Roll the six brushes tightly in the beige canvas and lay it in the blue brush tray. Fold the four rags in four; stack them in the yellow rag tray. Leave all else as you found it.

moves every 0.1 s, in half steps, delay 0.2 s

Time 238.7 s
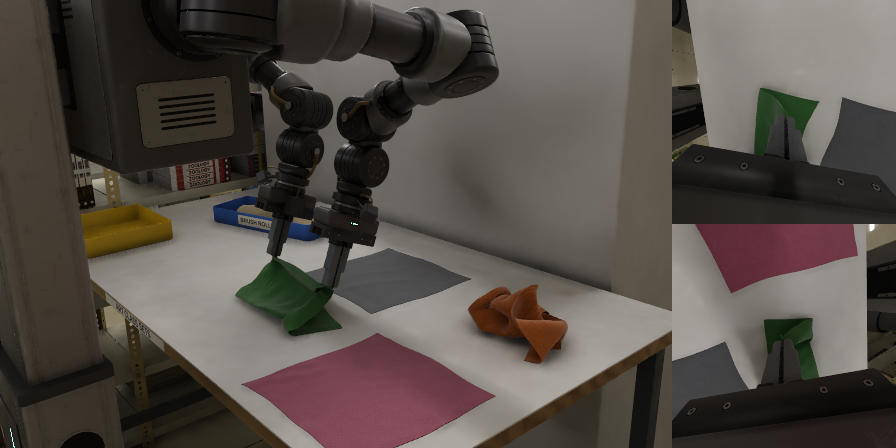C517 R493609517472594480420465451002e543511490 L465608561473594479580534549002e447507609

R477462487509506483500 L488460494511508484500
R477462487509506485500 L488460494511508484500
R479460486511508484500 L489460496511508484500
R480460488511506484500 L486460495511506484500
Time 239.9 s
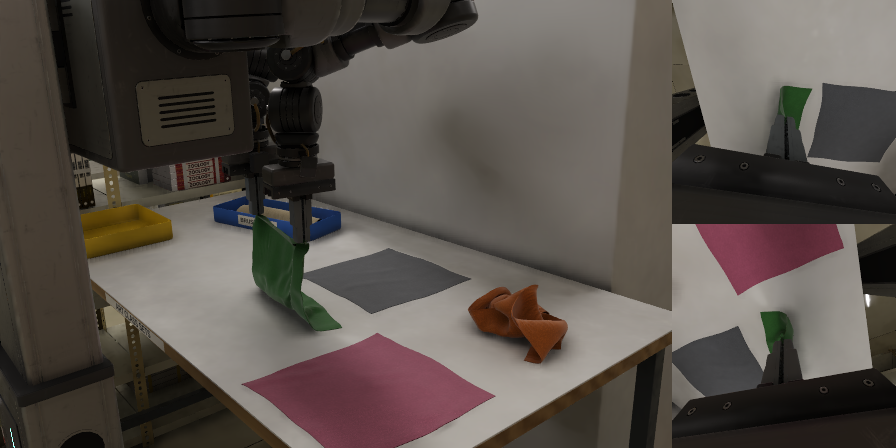C517 R483586512500600500411500455002e536492499 L459586558500600499589500546002e446490611

hold
R502500499
hold
hold
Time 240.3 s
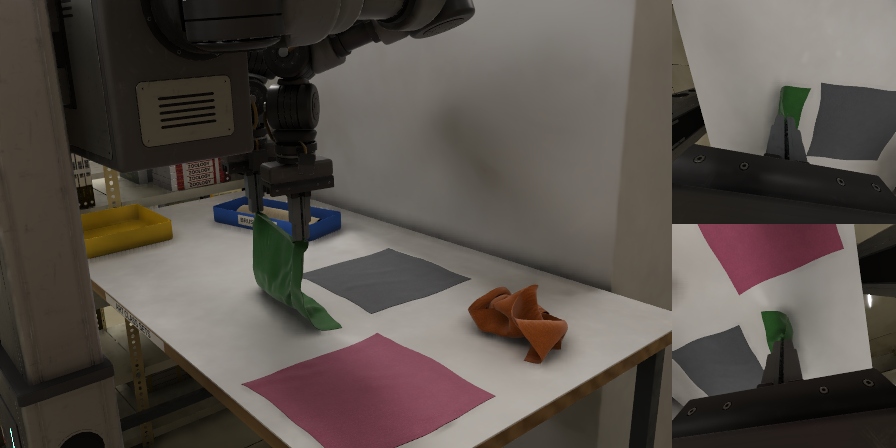C517 R483585512500600500411500455002e536491500 L459585558501600500589500546002e446489611

R501498502500494500500e498488501 L501498502502506499500
R504494502500486497500e489466509 L507494502503514498500
R508490504502476493500 L511490504505524496500
R512486506504468492500 L514486505506532495500
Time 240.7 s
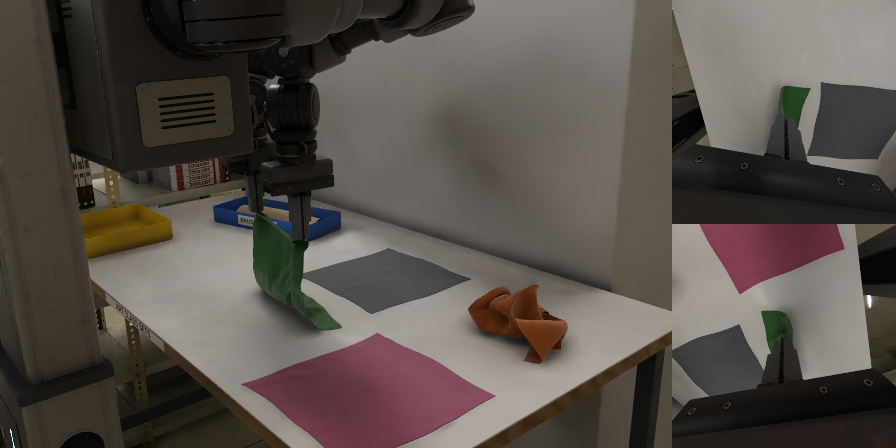C517 R483585512500600501412500452002e536491500 L459585558501600500590499543002e446489611

R513484507504464492500 L514486505508536494500
R513484507503460490500e488472507 L515484506508538494500
R513486507503460490500e482472509 L514486505508538494500
R512486509504462489500e486476508 L515486506511540494500e516476488
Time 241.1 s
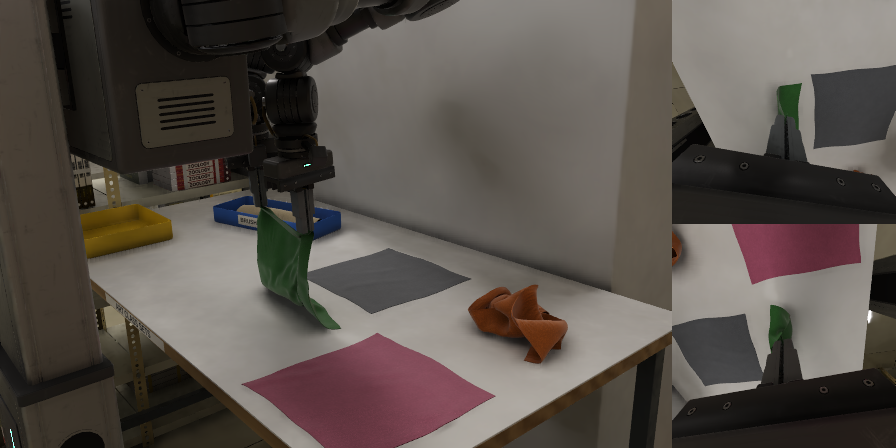C517 R485582514505600504424506435002e534485501 L462582559505600504597494524002e448487610

R512486509503462490500 L512486506511540494500e521466481
R511486507501462489500 L514486505511538494500e519462482
R512488506500462487500 L512488503511538494500
R512488506502462486500 L512488503512538496500
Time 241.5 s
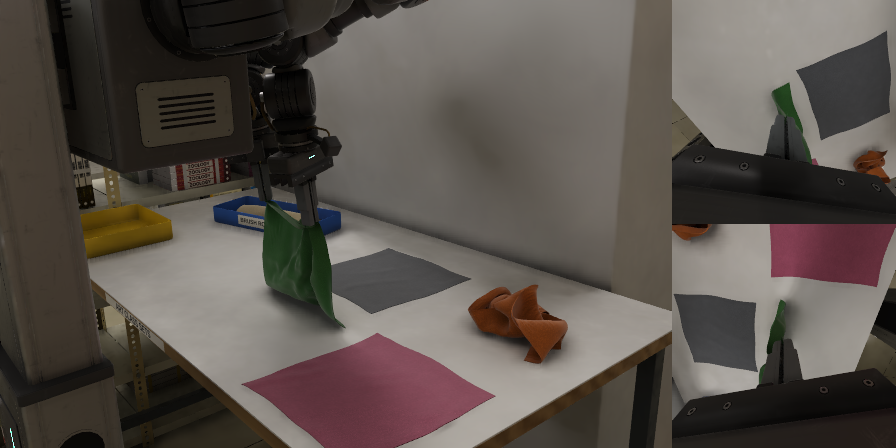C517 R487580515510599508444512418002e531480503 L464580560511599508599490497002e451482607

R511490507501468489500 L511490504510532497500
R506492505501476492500 L508492504508524497500
R504496502499484496500 L506494501504514499500
hold
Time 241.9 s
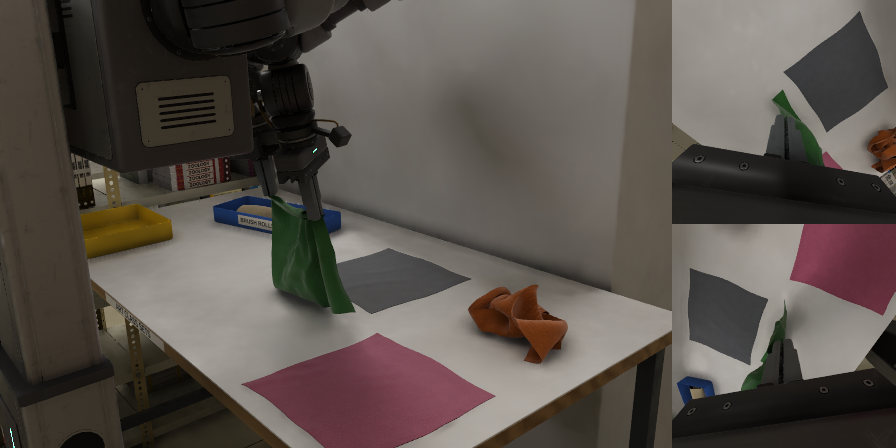C517 R489577517516598512466517407002e529477504 L467578561516598512596488473002e453479605

L500498500500502500500
R500500500
hold
hold
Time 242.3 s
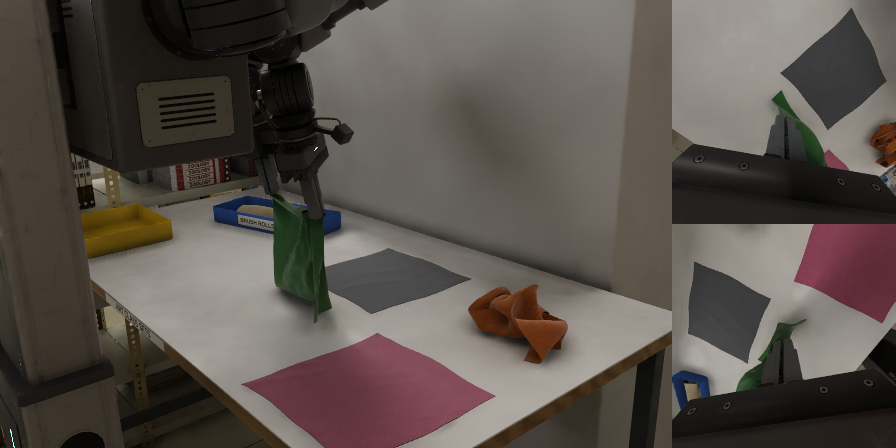C517 R490577517517598512471517406002e528476504 L467577561517598512594488469002e453478605

L500500500
hold
hold
hold
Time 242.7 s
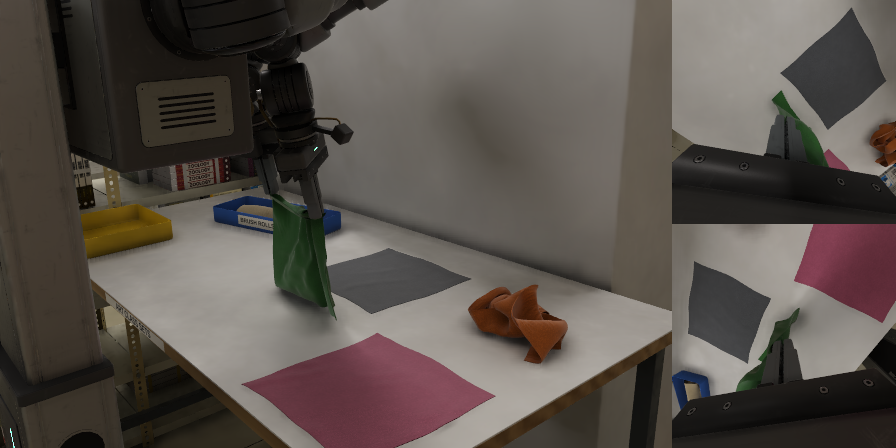C517 R490577517517598512471517406002e528476504 L467577561517598512594488469002e453479605

hold
hold
hold
hold
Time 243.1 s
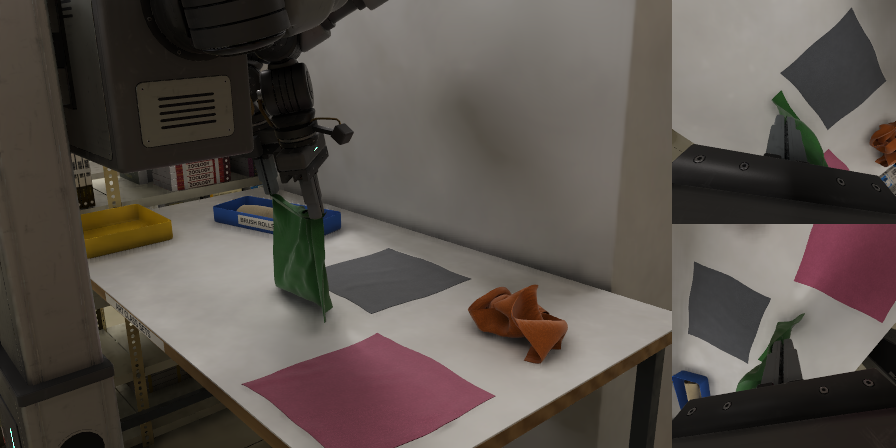C517 R490577517517598512471517406002e528476504 L467577561517598512594488469002e453479605

hold
hold
hold
hold
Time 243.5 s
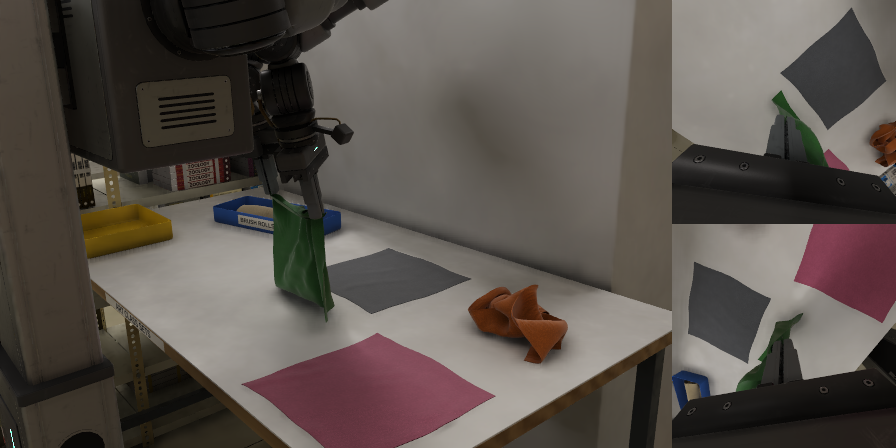C517 R490577517517598512471517406002e528476504 L467577561517598512594488469002e453479605

L500500500
hold
hold
hold
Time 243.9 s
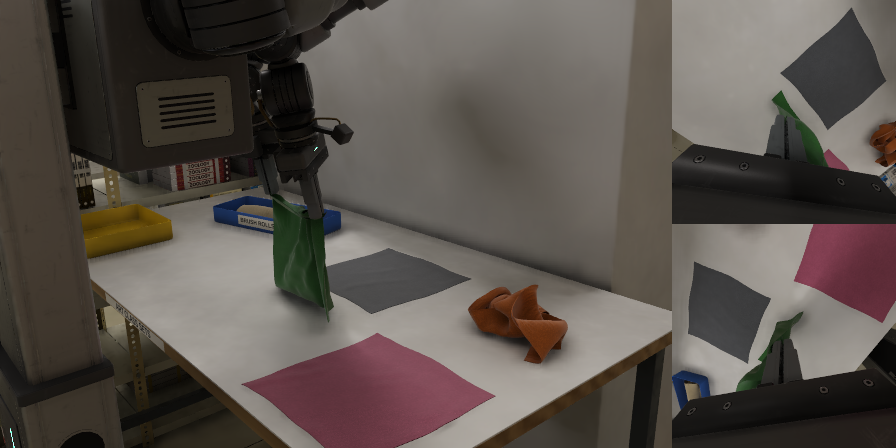C517 R490577517517598512471517406002e528476504 L467577561517598512594488469002e453479605

hold
hold
hold
hold
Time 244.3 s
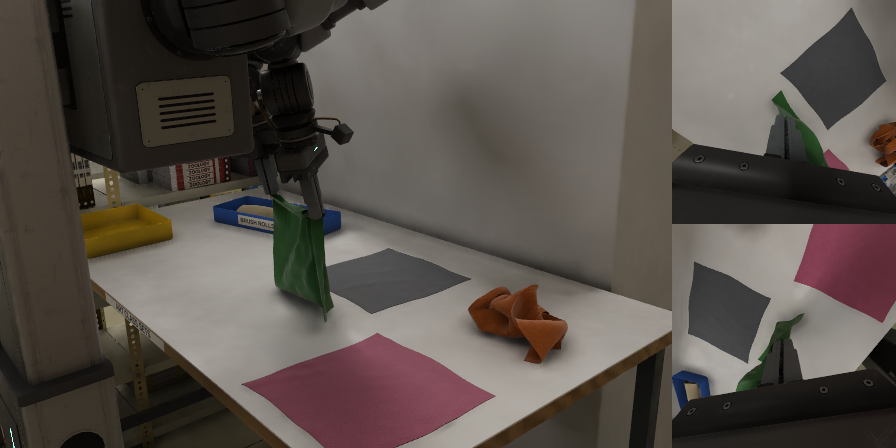C517 R490577517517598512471517406002e528476504 L467577561517598512594488469002e453479605

hold
hold
hold
hold
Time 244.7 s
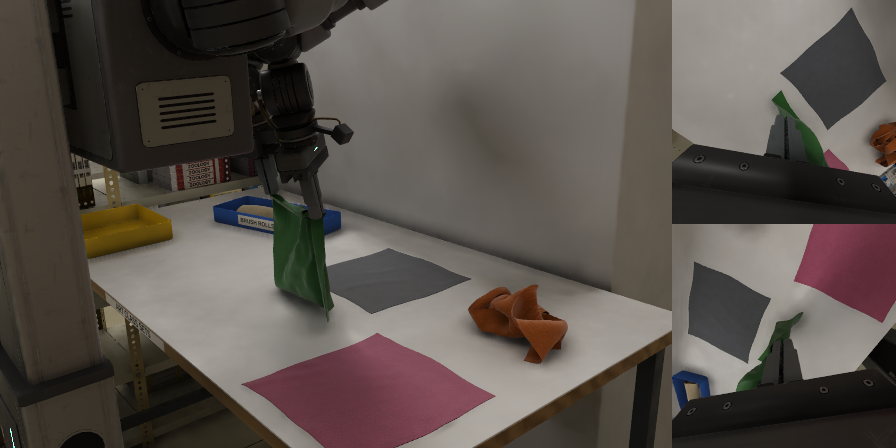C517 R490577517517598512471517406002e528476504 L467577561517598512594488469002e453479605

hold
hold
hold
hold
R501498502498506504500 L500498500498492504500
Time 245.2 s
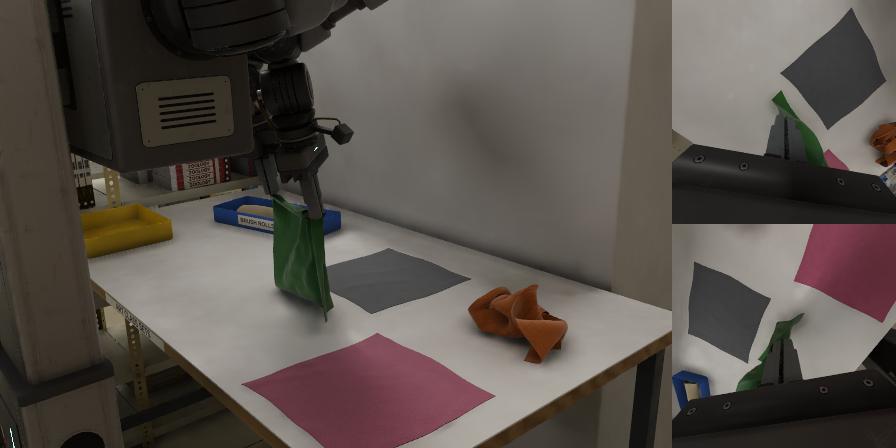C517 R490577517517598512471517406002e528476504 L467577561517598512594488469002e453479605

R503496500493514508500 L500496500495484509500
R504492502490520513500 L501492502490476513500
R506492501488524517500 L500492500487470515500
R505490504488526520500 L498492501486466518500
R505492504486526518500 L498492501486468518500
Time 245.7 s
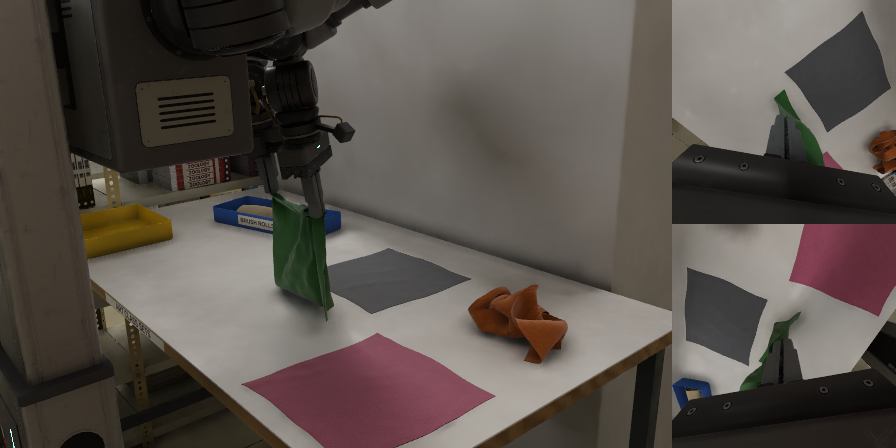C517 R490576517513599507463512408002e531476502 L467576561511599510597491478002e452477606

R505492504486528518500 L500490503486466518500
R506492501486528518500 L500490503486466518500
R507492502486528518500 L498492504486466518500
R507492502486528518500 L500492503486466518500
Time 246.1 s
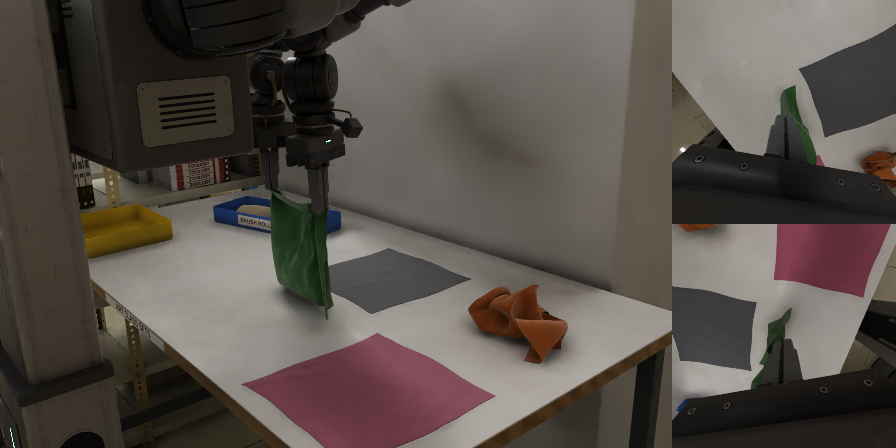C517 R491575518501600497446498416002e539477496 L467575561498600502600502500002e447476609

R505492504485526517500 L498492501489468519500
R507492502482526516500 L500492503492468522500
R507492502481526515500 L500492503496468524500e508496494
R507492502480526513500e505504494 L501492502497468525500e511496494
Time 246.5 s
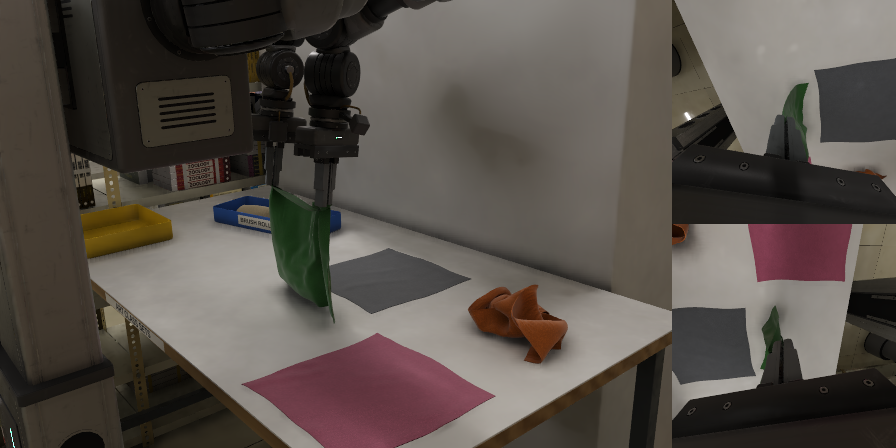C517 R492573518487599489433483428002e544479490 L467573562486599491596516522002e444476611

R505492504479526512500 L503492500497468525500e512498493
R505492504477526510500 L501492502497468525500
R505492504477526510500 L500492503498470524500
R505492504479526512500 L501492502498470524500
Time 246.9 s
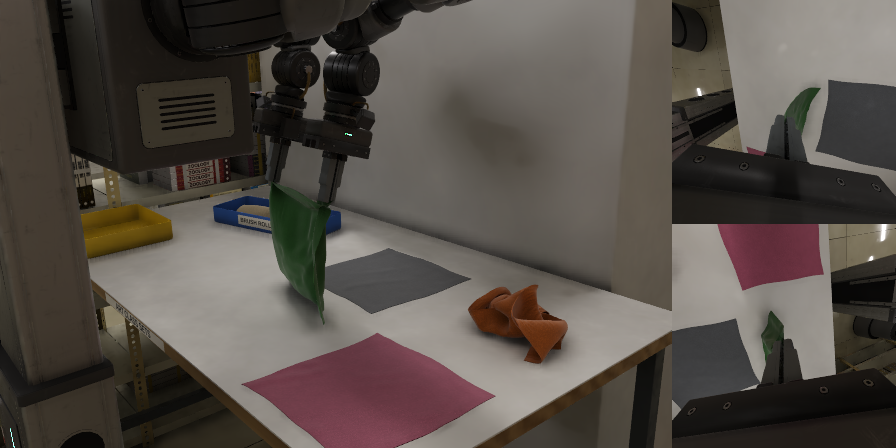C517 R494571519475595480423468444002e546481489 L467571562473595483585532542002e445476610

R506492505479526512500 L501492502498468527500
R507494502479524512500 L503494500498468527500
R508494504477524510500 L503494500499470528500
R506494505476522508500 L500494500501472527500
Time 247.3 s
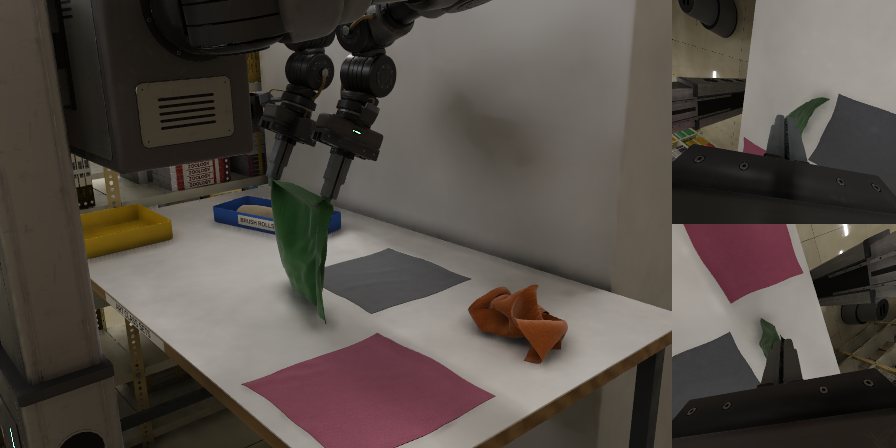C517 R495570520464589471418455464002e546483489 L467570563462589475568545558002e447478609

R504494505473522508500e483500518 L500492500504474528500e527500479
R502494506472520506500 L503494500505474529500e532492475
R504492505472520506500e477494526 L503494500506476531500
R505494504472520506500e474496528 L503494500505476532500e537498466
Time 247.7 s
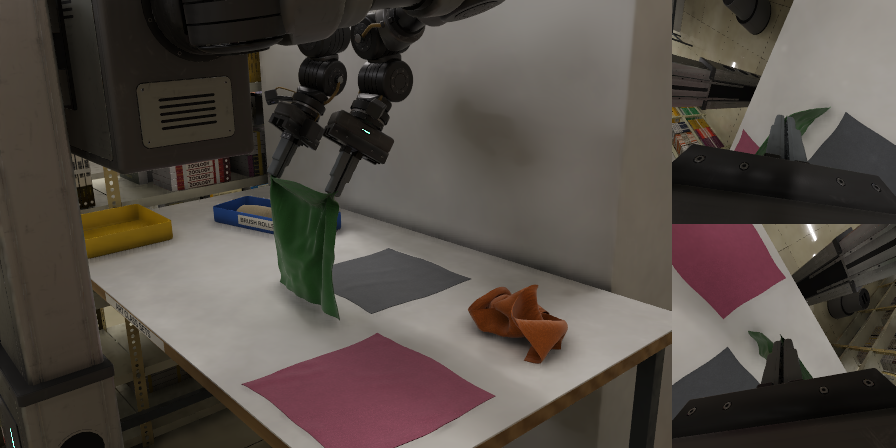C517 R496569521452579463418445489002e544485492 L468569563450580466543557570002e453479605

R508496504472520506500 L503494500506476534500
R506494505471520505500 L503494500507476532500e537502466
R505494506471520505500 L502496499507476532500e535506467
R504494505472518506500 L501494502505478529500e533502467
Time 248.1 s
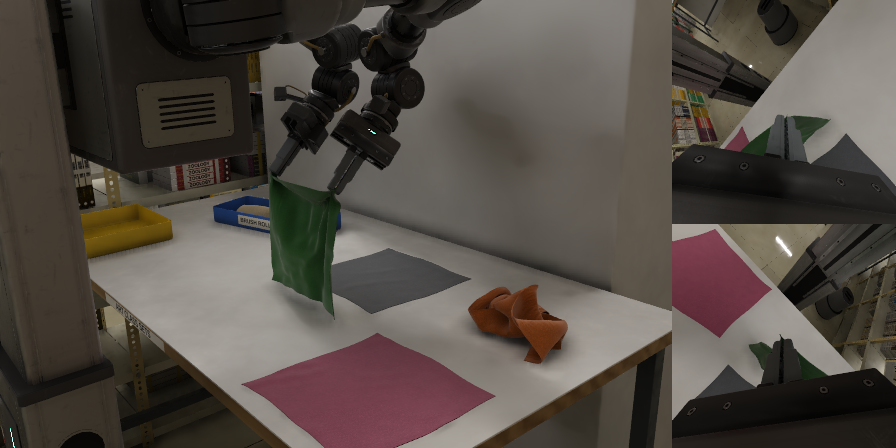C517 R497568522444570456420441508002e540485496 L468567563441571460520561577002e458479601

R502496503476516506500e473504524 L503494500504480525500
R502496503484512502500 L502496499503486518500
R501498502493506501500 L500498497503492510500
hold
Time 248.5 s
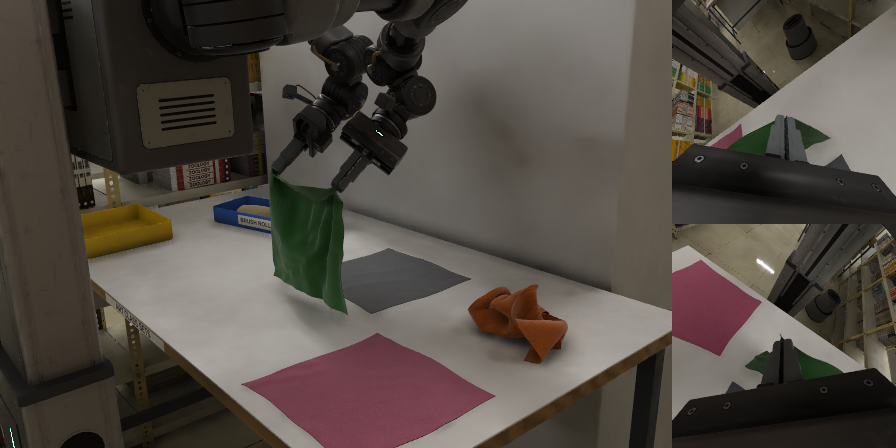C517 R498567523436559452424441529002e534487501 L469566563435560453496559581002e465480594

hold
hold
hold
hold
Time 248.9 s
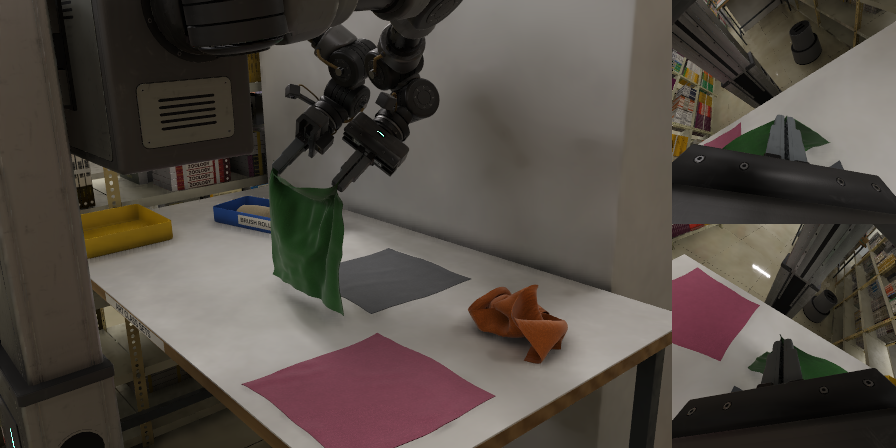C517 R498566523434558452425442533002e533487502 L469566563434558452491558581002e466481593

hold
L500500500
hold
hold
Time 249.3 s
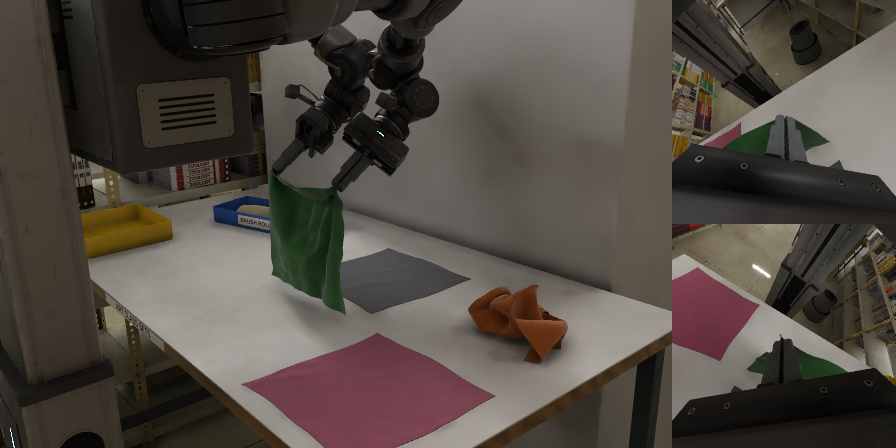C517 R498566523434558451425442532002e533487502 L469566563434558452491558581002e466481593

hold
hold
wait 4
R501510502 L501510502
R503520500 L501522502
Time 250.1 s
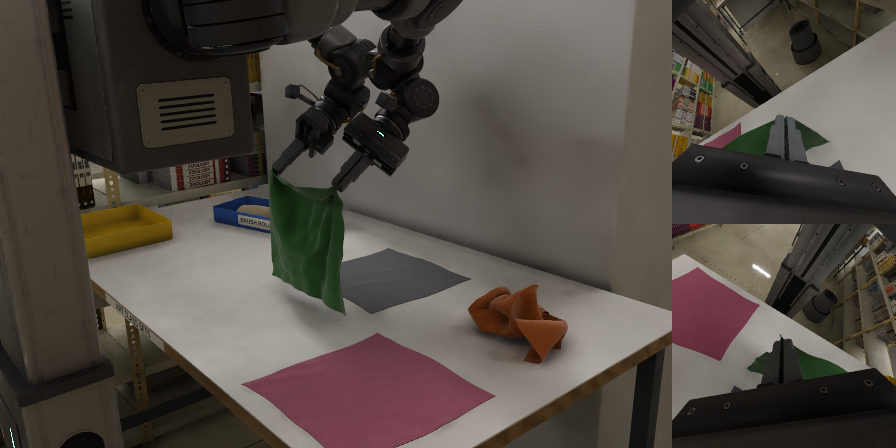C517 R498566523434558452425442532002e533487502 L469566563434558452491558581002e466481593

R498532497 L495532496
R488536491500500497500 L488536491500500497500
R479536486502500496500 L479534486504500495500
R472530481504500495500 L472530481505500494500
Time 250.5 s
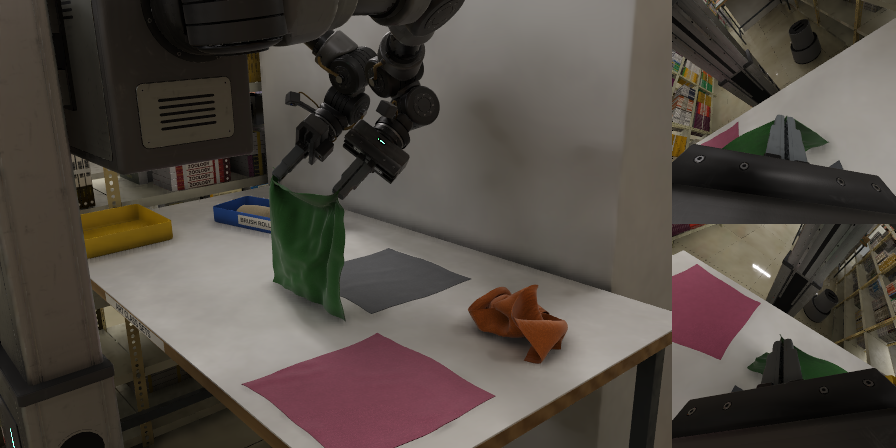C517 R498571523434558451425442532002e532489503 L469571563434558452491558581002e467484593

R471526479505502494500 L470526478505500494500
R471526479505502494500 L472526476504498495500
R473528478 L473528478502498496500
R473530478503500498500 L474530480502500496500
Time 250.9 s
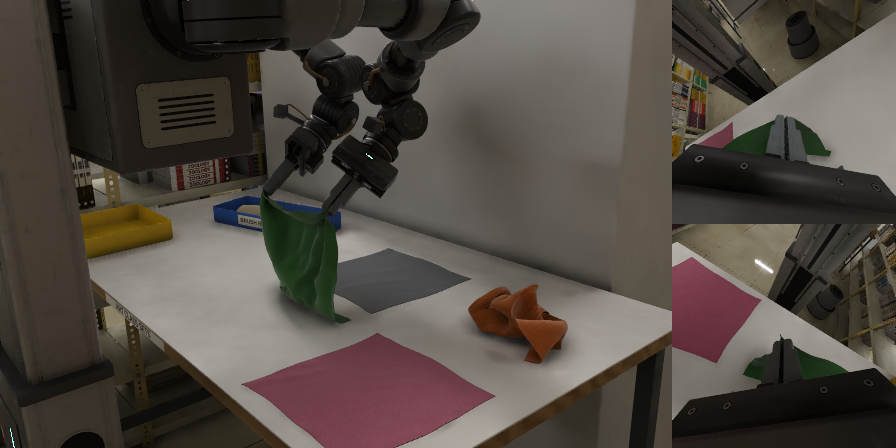C517 R492577519437562453423445531002e539497497 L463577559437562454494555583002e460490600

R472530481505500496500 L472530481502500496500e485518517
R472528481504500495500 L472528481504500495500
R473530478504500495500 L471530479504500495500
R473530478504500495500 L473530478504500495500
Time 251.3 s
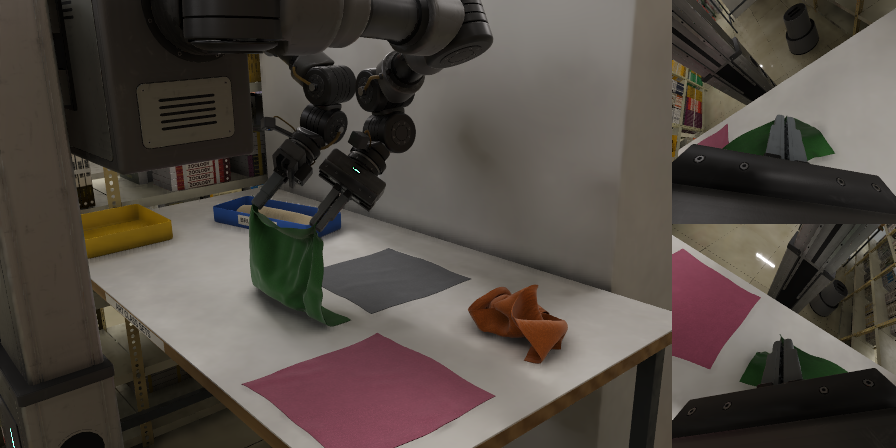C517 R488583516438564455422446530002e541501494 L458583555438564454495555584002e457493603

R472530481504500495500 L474530480504500495500
R474530480504500495500e504520492 L472530481505500494500
R474530480504500495500 L472530481505500494500
R474530480505500494500 L472530481504500495500
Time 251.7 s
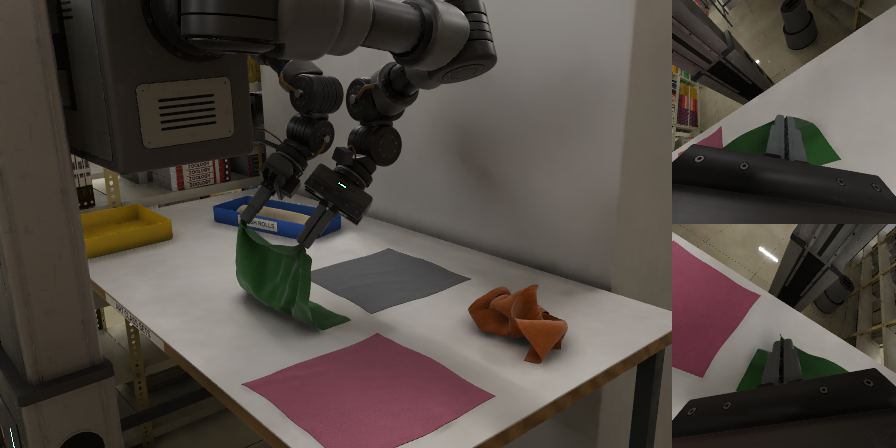C517 R482589512441567456420448529002e543507491 L453589551441568456497553585002e454498606

R472530481505500494500 L474530480504498495500
R474532480505500494500 L475532481505498494500
R475532481504500495500 L475532481505500494500
R477532483504500495500 L477532483504500495500
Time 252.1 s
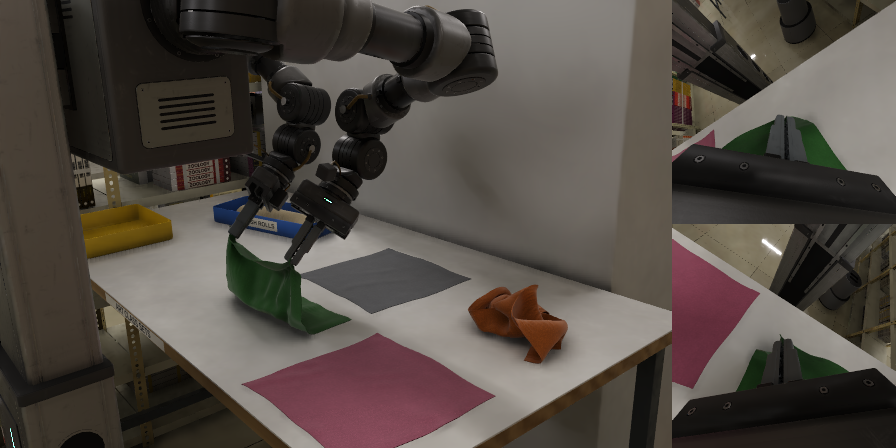C517 R477595508444571458417450527002e543512490 L447595547444571458498550587002e451503607

R481526485 L481526485503500498500
R487518490503500498500 L487518490503500498500
R494510495 L494510495
hold
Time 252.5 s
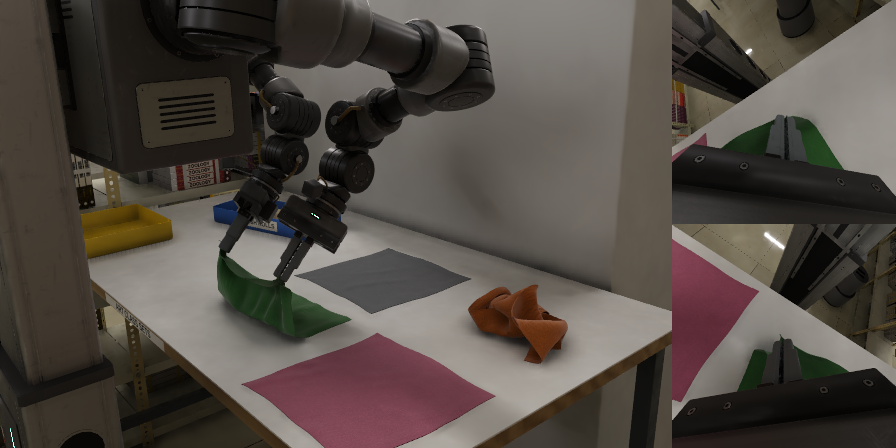C517 R473601504446574460416452526002e542517489 L443601544446574460500548588002e449508608

L500500500
hold
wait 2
R506504505502498499500 L506504505499502498500
R516510511504496499500 L514510512499504496500
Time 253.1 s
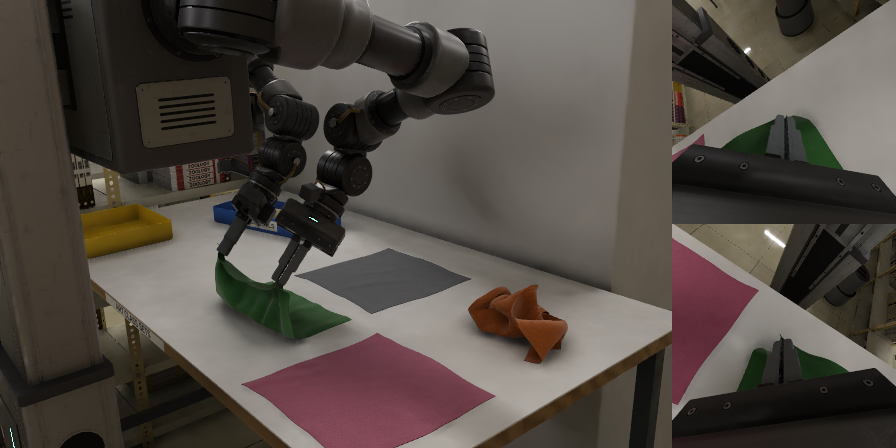C517 R472601504446574460416452525002e542518489 L443601544446574460500547588002e449509607

R523518517506494501500 L522518518498506494500
R528522519508492501500 L527522522497510492500
R532524521511488501500 L530524522494514489500
R532524521514484502500 L530524522493516488500e507514492
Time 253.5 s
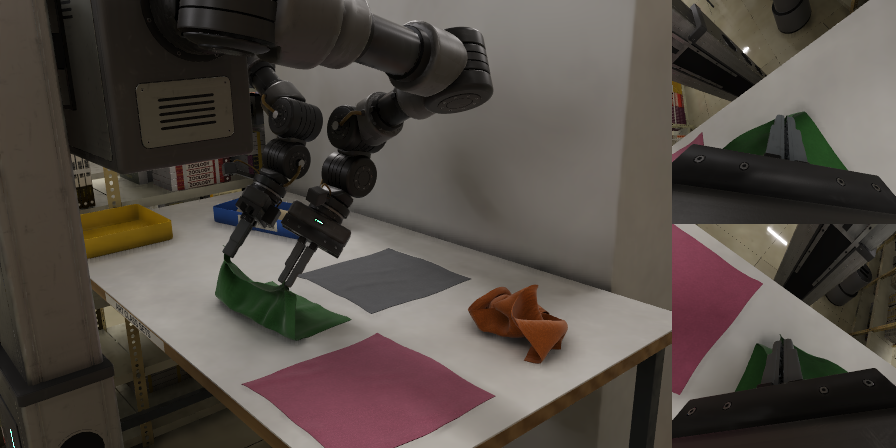C517 R475604506447575461415451522002e542517489 L446604546447575461504549587002e449509607

R532524521517482502500 L530524522493518485500
R530524522518480504500 L528526524492520483500
R530524522520478502500 L528526524492522483500
R530526520520476502500e488490517 L529526521491524482500
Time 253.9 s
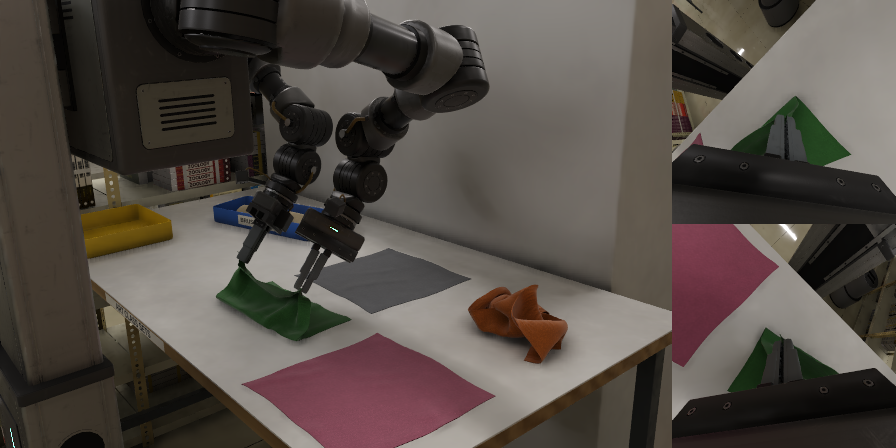C517 R482609510450578463415448507002e540517491 L452609551449578463519552584002e451511605

R529528518521472504500 L529526521490526480500e505510494
R526526518522470506500 L526524520490528480500e498516497
R523524517524470504500 L520524520490530480500
R523522517524470504500 L519522518490532480500
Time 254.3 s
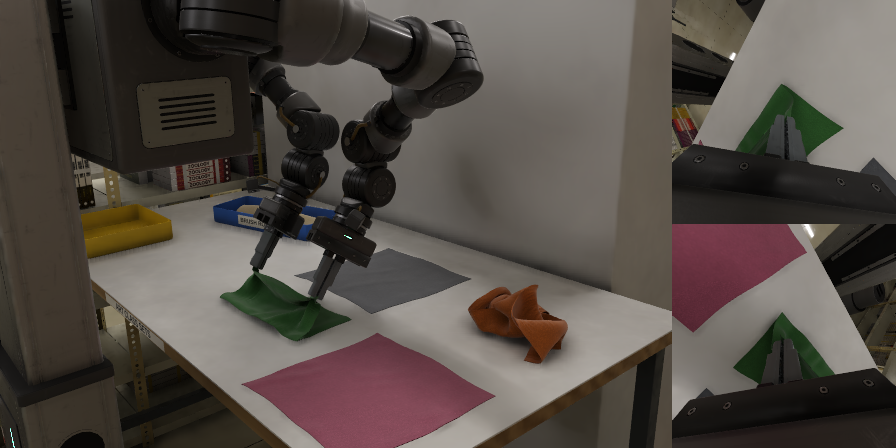C517 R487614514453581465417446485002e538515494 L457614555453581466538554575002e453512603

R521522511522468506500 L518522514490532480500e504510495
R519520511521468504500e496510501 L518520514490530480500e494516499
R515516509517476502500e499516496 L513516510492524483500e493514501
R509512505511482501500e499514496 L507512509494518489500
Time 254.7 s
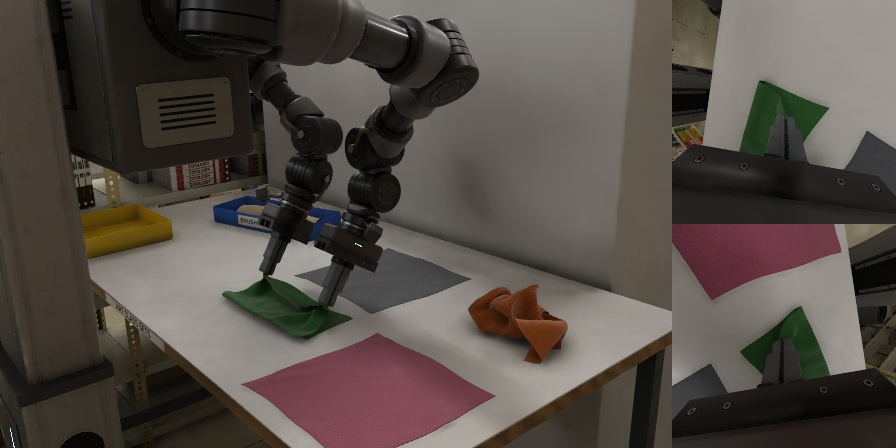C517 R492618517457585468425447460002e536515496 L461618558457585469560552560002e453514602

R504506502506490501500 L504506505498510494500
R502502499
hold
hold
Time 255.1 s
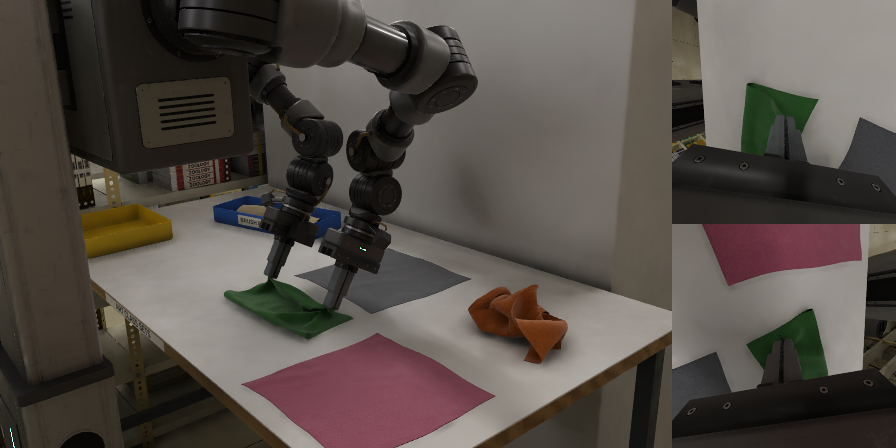C517 R493620519460587470430450449002e536517495 L463620560460587470570550552002e453516603

hold
R503508508501498502500 L498508507501498502500
R507516515503496500500e485518507 L494516512501496502500
R506520521504494502500e481524508 L494520515502496503500
R505516516503494500512e482520509 L494518515502496503512
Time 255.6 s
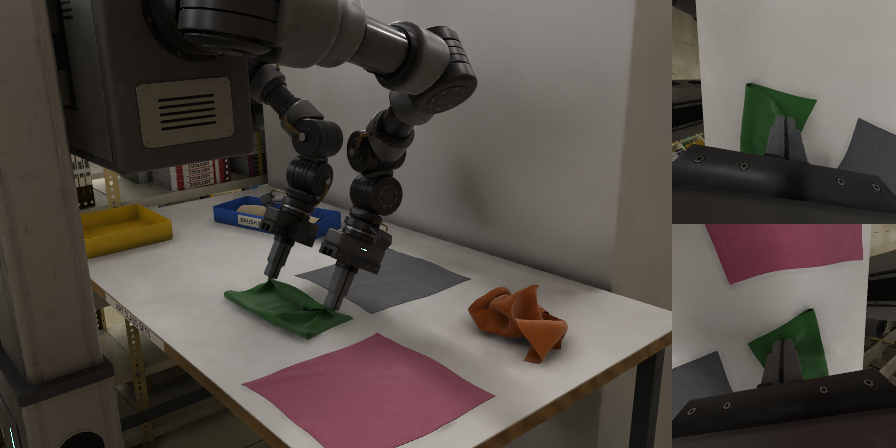C517 R494621519459586470431450448002e536517495 L463621561460587470569550553002e453516603

R503510510501496502500
R502502503500498500522 L497502502500498500519
R501498502 L502496499
R504496502500500500506 L504496502502500499504
